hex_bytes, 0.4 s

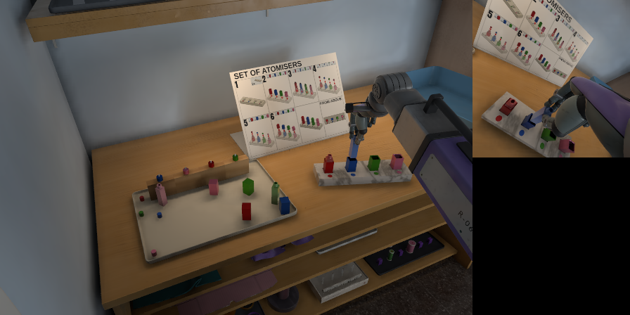R 323 523 826, 0 100 0, -2 0 100, 13, tips 15 33 122, 23 60 122, 6 61 123, -8 28 64, -17 31 56. Base. Camera 1466, -3 57 82, 100 5 0

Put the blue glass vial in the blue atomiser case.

7EF7F48587C380F888FFF800800800800800800800800800800800800800800800800800800
